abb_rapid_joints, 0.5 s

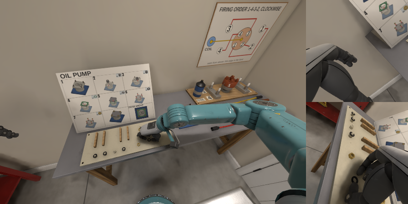R joints 70 44 -84 124 54 -54 17, 397 -57 -5, 0 0 -100, 42 91 0, 10, tips 17 29 106, 18 65 107, 6 43 74. L joints 50 111 -45 134 76 -46 40, 398 410 151, 0 0 -100, -100 0 0, 96, tips 15 12 123, 21 -106 124, 4 -106 125. Torso joints 253. Base. Head -14 44. Camera 169 -20 481, 69 -18 -70, -25 -97 0
T_ROB_R: MoveAbsJ [70.0,43.6,-84.0,123.9,53.6,-53.7,17.4], vmax, fine, tool0;
T_ROB_R: g_MoveTo 10.2;
T_ROB_R: Set_thumb [17.2,28.8,106.2];
T_ROB_R: Set_index [17.6,64.6,107.2];
T_ROB_R: Set_middle [6.3,43.4,74.4];
T_ROB_L: MoveAbsJ [50.4,110.7,-44.8,133.6,76.5,-46.4,40.0], vmax, fine, tool0;
T_ROB_L: g_MoveTo 96.0;
T_ROB_L: Set_thumb [15.2,12.0,123.1];
T_ROB_L: Set_index [21.2,-105.7,124.2];
T_ROB_L: Set_middle [4.1,-106.2,125.3];
Set_torso [253.0];
Set_base [0.0,0.0,0.0];
Set_head [-14.2,44.4];

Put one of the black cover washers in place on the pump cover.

T_ROB_R: MoveAbsJ [70.0,43.6,-84.0,123.8,53.5,-53.7,17.4], vmax, fine, tool0;
T_ROB_R: g_MoveTo 1.2;
T_ROB_R: Set_thumb [17.2,34.4,106.2];
T_ROB_R: Set_index [18.5,56.7,107.5];
T_ROB_R: Set_middle [6.3,43.5,74.8];
